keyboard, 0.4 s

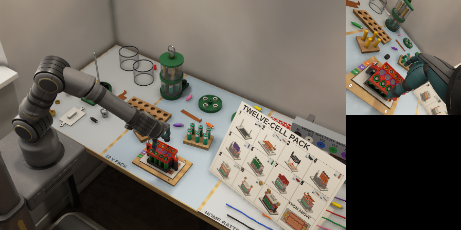R -37 1083 987, 1 100 0, 56 -1 83, 55, tips 13 -8 104, 13 83 104, 5 37 62. Base. Camera 2029, 0 69 72, 100 0 0

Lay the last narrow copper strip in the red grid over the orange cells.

> d30 r5 w65 e1 x28 thumb 1 15 -14 index 2 -15 -8
